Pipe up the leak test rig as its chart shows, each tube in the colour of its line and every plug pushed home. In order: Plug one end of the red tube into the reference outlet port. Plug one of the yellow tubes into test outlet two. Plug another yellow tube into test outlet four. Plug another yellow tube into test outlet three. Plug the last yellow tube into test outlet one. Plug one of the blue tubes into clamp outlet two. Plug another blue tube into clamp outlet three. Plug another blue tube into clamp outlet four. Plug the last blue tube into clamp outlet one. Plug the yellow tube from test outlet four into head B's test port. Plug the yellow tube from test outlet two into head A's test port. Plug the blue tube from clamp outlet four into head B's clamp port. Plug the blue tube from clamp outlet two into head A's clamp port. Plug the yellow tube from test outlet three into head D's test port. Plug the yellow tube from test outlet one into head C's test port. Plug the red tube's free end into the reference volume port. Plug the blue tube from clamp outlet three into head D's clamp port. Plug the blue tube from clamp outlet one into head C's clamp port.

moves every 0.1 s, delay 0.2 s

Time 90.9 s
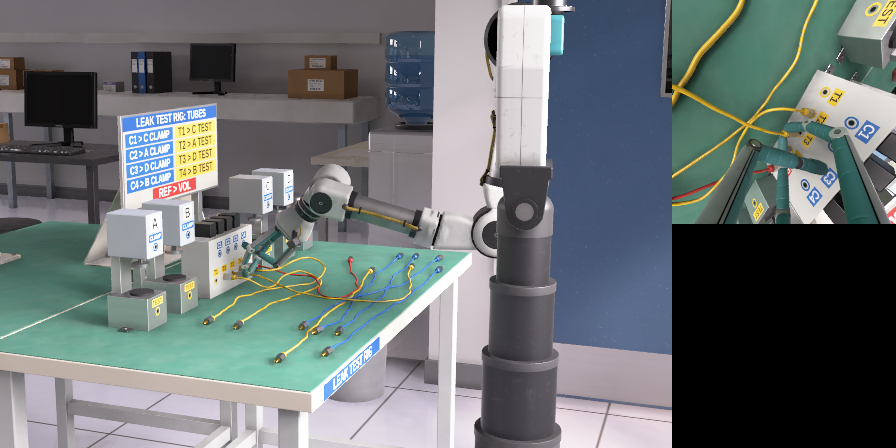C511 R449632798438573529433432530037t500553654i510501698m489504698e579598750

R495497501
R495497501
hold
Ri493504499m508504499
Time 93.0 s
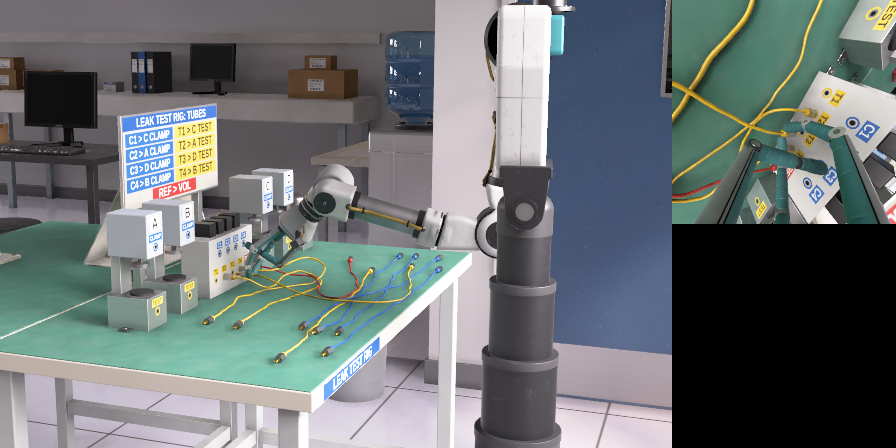C511 R451632798438573529434432530036t500553654i509500698m489502698e580599749

R495498501
R496498501
R496498500
R496497501
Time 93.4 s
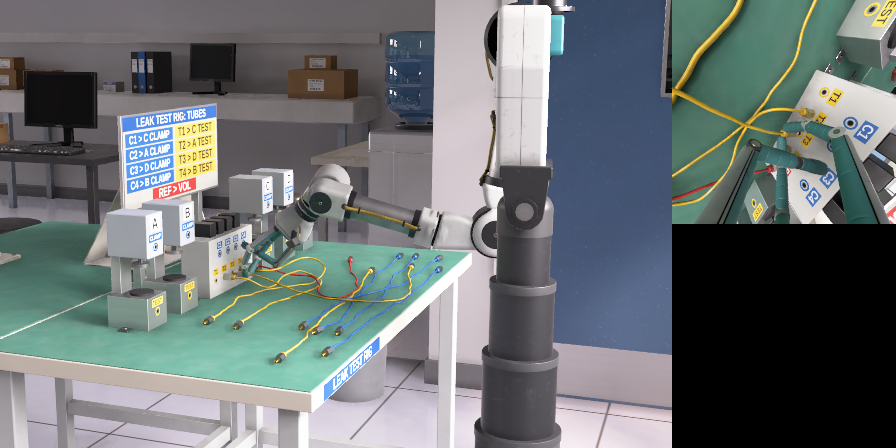C511 R449632798438573529434432530036t500553654i509500698m489502698e578598750

R496497501
R496498501
hold
hold
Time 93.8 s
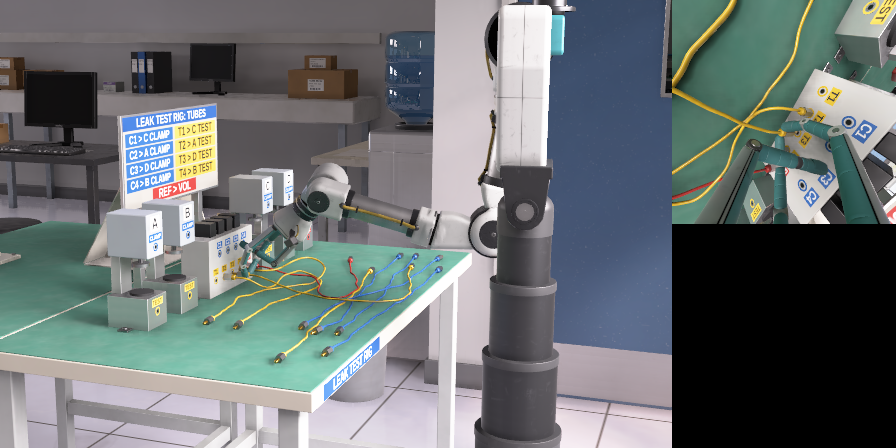C511 R448632799438573529433432530037t500553654i509497697m489499697e577598750

R497498500
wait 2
R501499499m508503499
R505500497
R509500496i493504499
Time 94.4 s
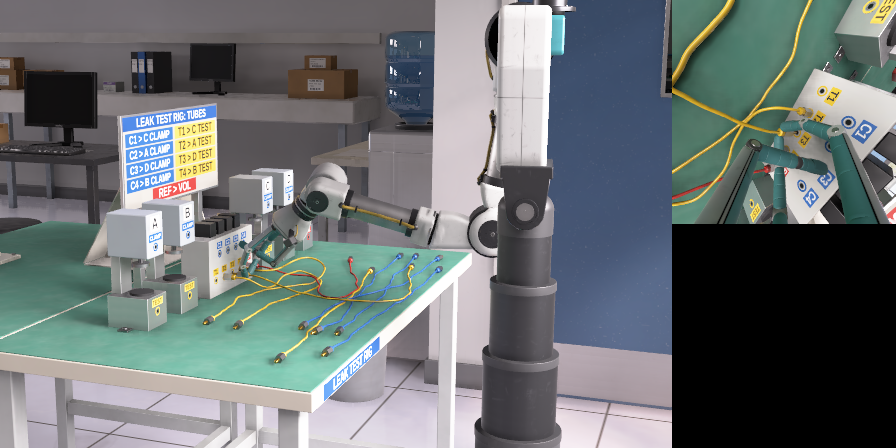C511 R448632799438573529433432530037t500553654i509495696m489498697e577598750

R511500495m509501498
R510499495i492499497m509498497
hold
hold
